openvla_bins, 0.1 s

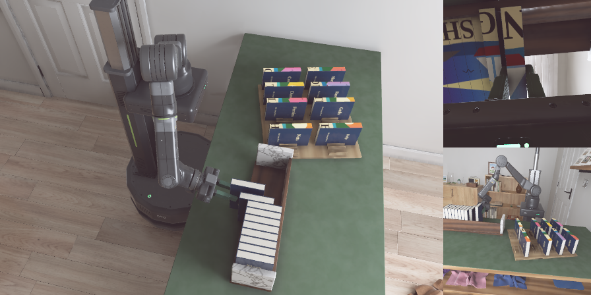R 44 156 1346, 94 34 9, 23 -78 58, 24. Base. Camera 1281, 0 -60 -80

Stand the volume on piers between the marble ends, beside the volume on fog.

129 133 128 128 128 128 0 128 128 128
